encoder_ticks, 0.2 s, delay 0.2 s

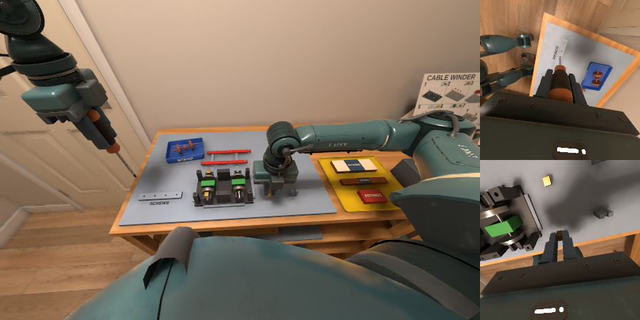R joints 73 57 -86 130 -105 88 -90, 333 -196 68, 1 -1 -100, -28 -96 0, 11. L joints 113 39 -95 97 109 -97 139, 455 169 277, -1 0 -100, 99 -16 -1, 29. Torso joints 390. Base. Head -18 47. Camera 105 -25 498, 65 -21 -73, -31 -95 0
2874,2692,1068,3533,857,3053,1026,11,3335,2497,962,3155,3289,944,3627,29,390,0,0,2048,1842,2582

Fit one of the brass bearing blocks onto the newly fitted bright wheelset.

2940,2534,1087,3472,927,3107,1102,0,3335,2498,962,3156,3289,944,3628,0,391,0,0,2048,1844,2582
